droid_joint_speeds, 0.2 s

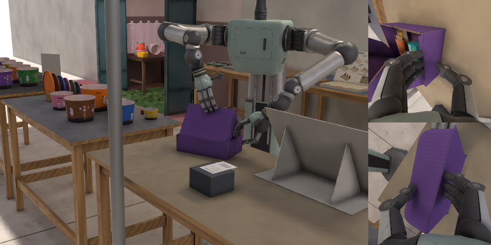R joints 96 24 -97 85 -70 21 138, 556 -21 199, -12 35 -93, 95 30 -1, 60, tips 0 -40 145, 23 38 146, 0 38 147, -23 38 146. L joints 85 50 -114 94 -27 20 46, 564 129 79, 10 -68 -73, 9 73 -67, 23, tips 0 21 145, 23 -22 147, 0 -20 147, -23 -19 146. Torso joints 782. Base. Camera 2277 806 625, -84 -47 -25, -49 87 1

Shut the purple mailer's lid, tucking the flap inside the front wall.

[-0.03, 0.09, -0.13, 0.20, 0.23, -0.13, 0.12, 0.53, 0.000, 0.000, 0.000, 0.000, 0.000, 0.000, 0.000, 0.000, 0.000, 0.000, 0.000, 0.000, 0.02, 0.00, 0.00, 0.01, -0.01, 0.00, 0.01, 0.84, 0.000, 0.000, 0.000, 0.000, 0.007, 0.001, 0.000, 0.000, 0.000, 0.000, 0.000, 0.000, -0.009, 0.000, 0.000, 0.00]
